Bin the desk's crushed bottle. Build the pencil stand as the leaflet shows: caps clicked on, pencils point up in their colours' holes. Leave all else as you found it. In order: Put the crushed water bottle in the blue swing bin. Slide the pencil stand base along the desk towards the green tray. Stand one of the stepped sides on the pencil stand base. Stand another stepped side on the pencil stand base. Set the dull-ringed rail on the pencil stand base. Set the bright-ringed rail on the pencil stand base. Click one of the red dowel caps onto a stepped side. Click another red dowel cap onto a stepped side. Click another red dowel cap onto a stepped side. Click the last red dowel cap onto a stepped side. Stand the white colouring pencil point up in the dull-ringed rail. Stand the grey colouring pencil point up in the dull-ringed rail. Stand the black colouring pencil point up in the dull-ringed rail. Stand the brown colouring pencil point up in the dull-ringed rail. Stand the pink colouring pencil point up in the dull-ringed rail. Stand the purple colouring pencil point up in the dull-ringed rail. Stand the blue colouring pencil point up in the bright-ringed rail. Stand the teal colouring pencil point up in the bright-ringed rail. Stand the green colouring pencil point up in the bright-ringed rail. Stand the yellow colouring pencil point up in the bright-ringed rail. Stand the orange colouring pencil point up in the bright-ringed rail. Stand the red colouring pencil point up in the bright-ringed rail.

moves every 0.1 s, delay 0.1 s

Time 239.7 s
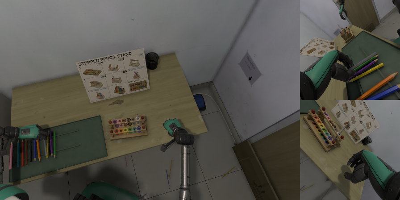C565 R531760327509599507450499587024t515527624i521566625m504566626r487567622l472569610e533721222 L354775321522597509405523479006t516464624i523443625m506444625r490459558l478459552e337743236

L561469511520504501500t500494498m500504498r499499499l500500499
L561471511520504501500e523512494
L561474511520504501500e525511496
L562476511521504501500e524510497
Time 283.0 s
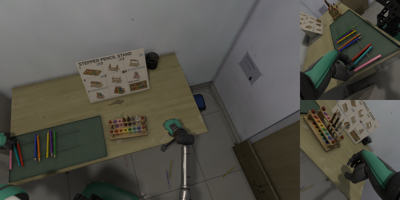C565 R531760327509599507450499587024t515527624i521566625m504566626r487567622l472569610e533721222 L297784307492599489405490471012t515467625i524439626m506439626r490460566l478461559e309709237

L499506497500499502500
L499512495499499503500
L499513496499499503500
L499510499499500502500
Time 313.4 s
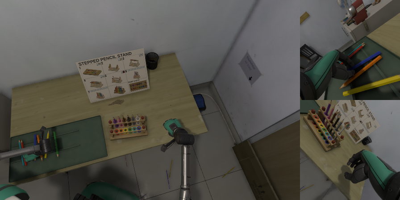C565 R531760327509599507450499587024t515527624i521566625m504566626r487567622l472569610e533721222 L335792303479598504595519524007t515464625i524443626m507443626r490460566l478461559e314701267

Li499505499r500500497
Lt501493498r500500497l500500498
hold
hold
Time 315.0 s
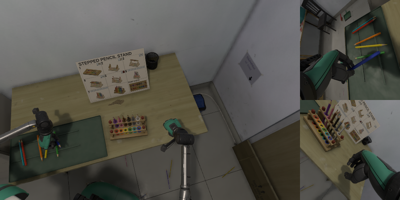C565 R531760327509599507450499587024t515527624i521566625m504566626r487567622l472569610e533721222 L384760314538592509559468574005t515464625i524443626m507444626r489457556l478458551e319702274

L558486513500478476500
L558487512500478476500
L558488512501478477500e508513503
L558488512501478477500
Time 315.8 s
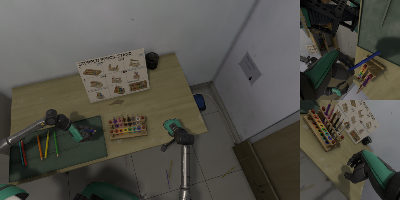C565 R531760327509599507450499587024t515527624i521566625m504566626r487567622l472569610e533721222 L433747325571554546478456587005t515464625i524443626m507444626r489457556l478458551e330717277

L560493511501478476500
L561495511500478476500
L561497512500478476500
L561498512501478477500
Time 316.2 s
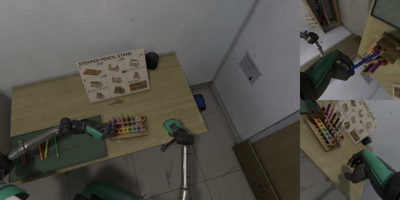C565 R531760327509599507450499587024t515527624i521566625m504566626r487567622l472569610e533721222 L455744330568534565444467576005t515464625i524443626m507444626r489457556l478458551e339727276

L562499511501478477500e563546474
L560500510501479477500
L545508507500484483500
L527515504500490490500
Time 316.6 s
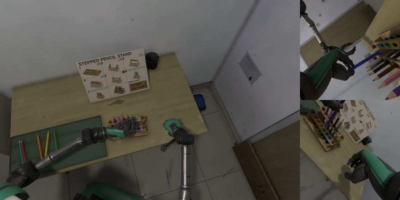C565 R531760327509599507450499587024t515527624i521566625m504566626r487567622l472569610e533721222 L482742336551512585415494552005t515464625i524443626m507444626r489457556l478458551e369747263

L512515502501495495500
L504512500
L500507499
L500503499
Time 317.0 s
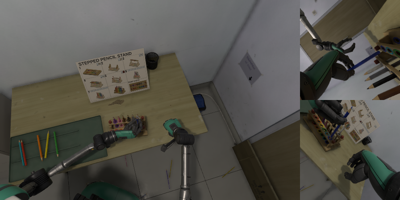C565 R531760327509599507450499587024t515527624i521566625m504566626r487567622l472569610e533721222 L487748337546509589411499546005t515464625i524443626m507444626r489457556l478458551e373748261

hold
hold
L500500500
hold
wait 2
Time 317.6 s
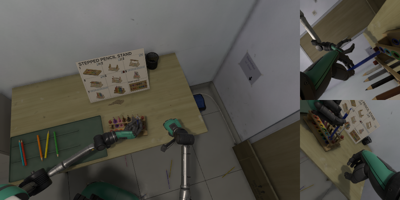C565 R531760327509599507450499587024t515527624i521566625m504566626r487567622l472569610e533721222 L487748337546509588411499546005t515464625i524443626m507444626r489457556l478458551e373748261

L500505499
L500509498
L500510499t500490497
L500508500
L500505500
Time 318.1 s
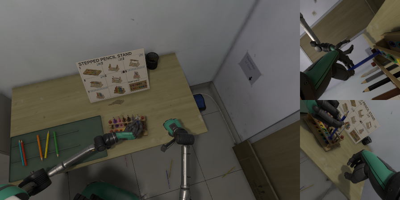C565 R531760327509599507450499587024t515527624i521566625m504566626r487567622l472569610e533721222 L487752336546509589411499546005t515464625i524443626m507444626r489457556l478458551e372748261

L500502499
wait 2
L500500500
hold
L500502500
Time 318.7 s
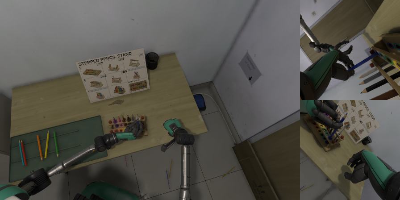C565 R531760327509599507450499587024t515527624i521566625m504566626r487567622l472569610e533721222 L487753336546509589411499546005t515464625i524443626m507444626r489457556l478458551e372748261

L500511500
L500521500
L500524500
L500520500
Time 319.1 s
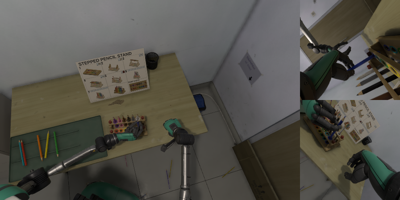C565 R531760327509599507450499587024t515527624i521566625m504566626r487567622l472569610e533721222 L487759336546509589411499546005t515464625i524443626m507444626r489457556l478458551e370747263

L500515500
L499511500
L500506500
hold
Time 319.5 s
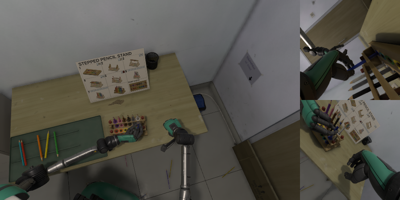C565 R531760327509599507450499587024t515527624i521566625m504566626r487567622l472569610e533721222 L487765336546509589411499546005t515464625i524443626m507444626r489457556l478458551e370746266

L500500500
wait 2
Lt500495499i500502500m500503499
L500500499t501500500i500501500m500501500
Lt500501500i500499500m500499500
Lt500501500i500498500m500498500
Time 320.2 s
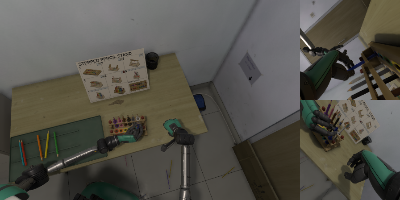C565 R531760327509599507450499587024t515527624i521566625m504566626r487567622l472569610e533721222 L487765336546509589411499546007t515465625i524443626m507443626r489457556l478458551e370746266

Lt500502500i500497500m500497500
Lt500502500i500497500m500497500
L500500500t500503500i500497500m500496500r500500501l500500501
Lm500497499r500501502l501502503
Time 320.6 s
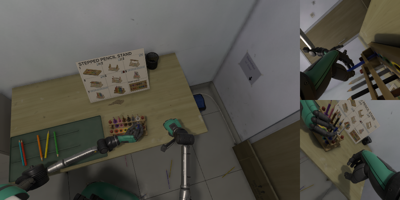C565 R531760327509599507450499587024t515527624i521566625m504566626r487567622l472569610e533721222 L487765336546509589411499546013t515468625i524439626m507440626r490457556l478458551e370746266

Lt500501499r500502506l500501503
Lr500501504l501502505
Ll500500503
Lr500500502l500500503
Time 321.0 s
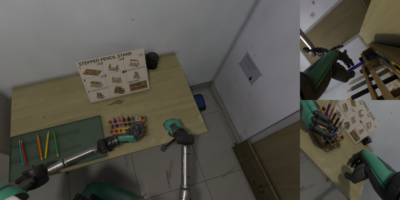C565 R531760327509599507450499587024t515527624i521566625m504566626r487567622l472569610e533721222 L487765336546509589411499546016t515469624i524438626m507438625r490459561l478460556e370746266

Ll500500502
L499500499r500500502
L497497495500500499500r500500502l501500501
L494491487r500500502l501500501
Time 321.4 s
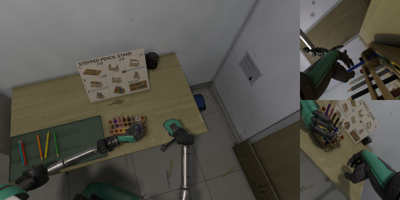C565 R531760327509599507450499587024t515527624i521566625m504566626r487567622l472569610e533721222 L487765335546509589411499546016t515469624i524438626m507438625r490459564l478460558e369746265

L490480480i500502499m500501499r500501502l501501502e494513469
L486466478499500500500t501496499i499504499m499503499r500500501l501501500e495514461
L473468482495498500500t500499500i500501499m500502500r500500501l500500501e489511460
L454485488489495499500t500499500i500501500m500501500e476505462
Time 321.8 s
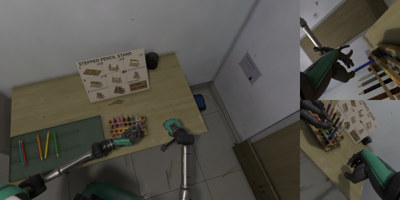C565 R531760326509599507450499587024t515527624i521566625m504566626r487567622l472569610e533721222 L480754327545511588411501545011t515467623i523441625m506440625r490460565l479461559e366751251

L441501491485494498500t500496499i500502499m500502499r500500499l500500499e464499466
L437507492484494498500t501493498i499503499r500500497l501500497e458493470
L437509493483493498500t500500501i500499501m500499501r500500501l501500500e457488473
L437510493483493498500t500502501i500499501m500499501r500500501
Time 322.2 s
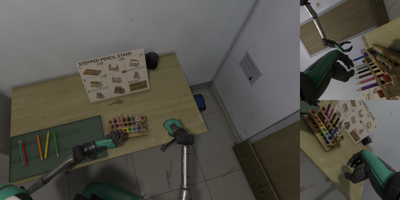C565 R531760327509599507450499587024t515527624i521566625m504566626r487567622l472569610e533721222 L454757324538531587407512536006t516463623i523443624m506441624r490460564l479461558e349748238

L437510493482493498500t500498500i500501500m500502500r500500499l500500499
L437510493482494498500t500502500i500499500m500499500r500500501l500500501
L437510493483493498500m500499500e452466486
L437511494483493498500e452458490
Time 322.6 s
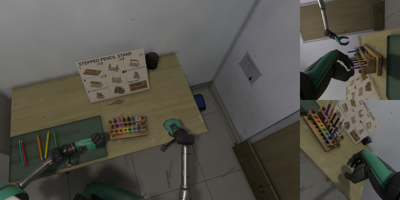C565 R531760327509599507450499587024t515527624i521566625m504566626r487567622l472569610e533721222 L430761321532549581405521525008t515464623i523442625m506441625r490460565l479461559e334741232

L437511494482493498500t500501501e457455490
L437510495482493498500e468459485
L436511495482493498500e482471477
L435511496483493498500
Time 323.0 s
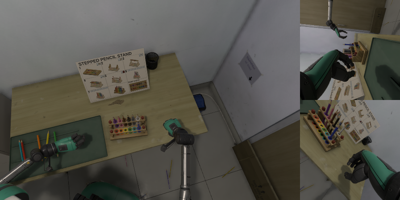C565 R531760327509599507450499587024t515527624i521566625m504566626r487567622l472569610e533721222 L400766318526569567404528508012t515466625i523440625m506440625r490460566l479461560e315721224

L435512496483493498500
L434512496483493499500
L434512497482493499500
L434512497482493499500
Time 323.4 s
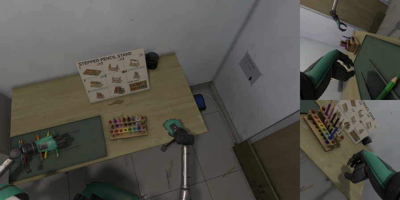C565 R531760327509599507450499587024t515527624i521566625m504566626r487567622l472569610e533721222 L373771315523583551405531492011t515466625i523440625m506440625r490460566l479461560e314716215

L434512496482492498500
L434511496482492498500e497496503
L433511497482493499500e499502508
L433512497482493499500e496499514
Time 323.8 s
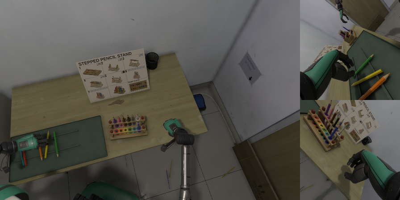C565 R531760326509599507450499587024t515527624i521566625m504566626r487567622l472569610e533721222 L346776312521593531407529476011t515466625i523440625m506440625r490460566l479461560e313714216

L434512497482493499500e492493521
L434512497482493499500
L441510497484493499500
L454508498488494499500
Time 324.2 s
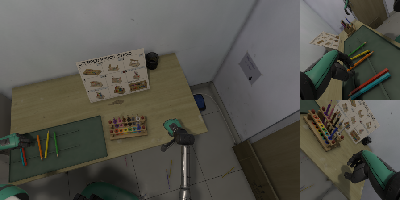C565 R531760327509599507450499587024t515527624i521566625m504566626r487567622l472569610e533721222 L322781310522597511410524463011t515466625i523440625m506440625r490460566l479461560e310712223

L469506499492496500500
L482503500495498500500
L490501500
L495501500
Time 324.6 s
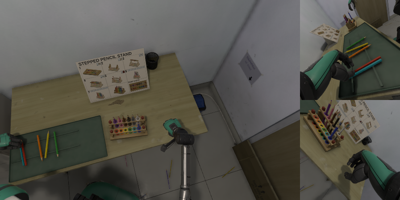C565 R531760327509599507450499587024t515527624i521566625m504566626r487567622l472569610e533721222 L311783309523597502413521457011t515466625i523440625m506440625r490460566l479461560e309710232

hold
hold
hold
L496509499499499501500
L493517498
